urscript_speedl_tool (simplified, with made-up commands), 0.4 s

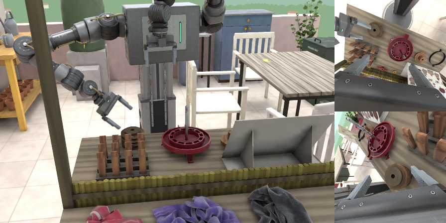R -213 635 1374, 72 69 4, -40 47 -79, 110. L -35 378 1381, 0 100 0, 97 0 23, 110. Base. Camera 802, -1 41 91, 100 2 0

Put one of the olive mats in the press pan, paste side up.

right: speedl(in_tool([0.006, -0.057, 0.038, 0.09, -0.02, -0.94]), a=5)
right: rq_move(0)
left: speedl(in_tool([0.000, 0.000, 0.000, 0.00, 0.00, 0.00]), a=5)
left: rq_move(0)
set_base([0.000, 0.000, 0.000])
